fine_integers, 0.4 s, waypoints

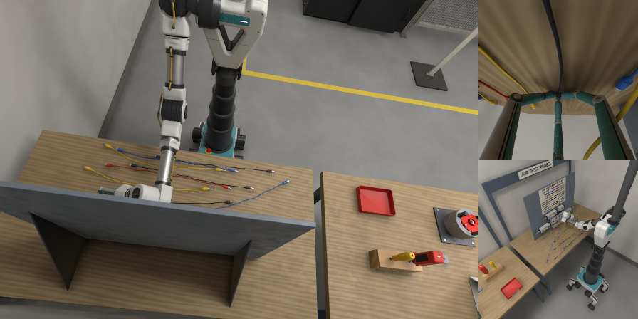R 588 -428 814, -15 -72 -68, 82 -48 33, 12, tips 0 -11 199, 8 8 198, -13 8 199. Base. Camera 911 23 1964, -45 7 -89, -10 99 13
58835,-42798,81442,21682,10562,-6405,1227,0,-1096,19942,768,837,19781,-1321,769,19934,0,0,0

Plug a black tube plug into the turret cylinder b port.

58769,-42842,82897,21692,10547,-6387,0,0,-288,19701,311,-440,19399,-1297,761,19930,2,4,0
